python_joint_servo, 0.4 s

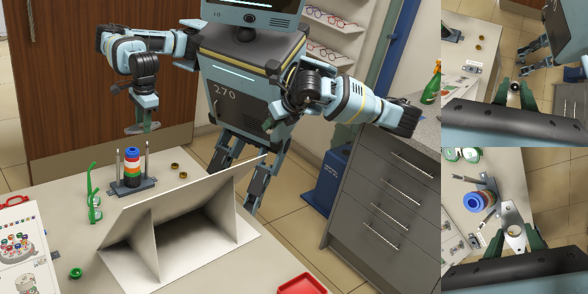R joints 125 29 -87 97 -80 97 -88, 494 -113 173, -2 -1 -100, -38 -92 1, 43. L joints 138 75 -90 128 135 -85 126, 316 237 242, -20 -49 -85, -93 36 1, 23. Torso joints 419. Base. Camera 1400 677 888, -74 -41 -54, -55 83 12
right.servo_j([2.174, 0.503, -1.520, 1.699, -1.400, 1.694, -1.541])
right.gripper.move(0.043)
left.servo_j([2.416, 1.309, -1.572, 2.237, 2.358, -1.490, 2.204])
left.gripper.move(0.023)
torso.move(0.419)
base.move(0.000, 0.000, 0.000)

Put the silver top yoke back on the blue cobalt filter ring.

right.servo_j([2.246, 0.344, -1.504, 1.315, -1.380, 1.785, -1.761])
right.gripper.move(0.032)
left.servo_j([2.409, 1.312, -1.577, 2.236, 2.354, -1.487, 2.197])
left.gripper.move(0.014)
torso.move(0.421)
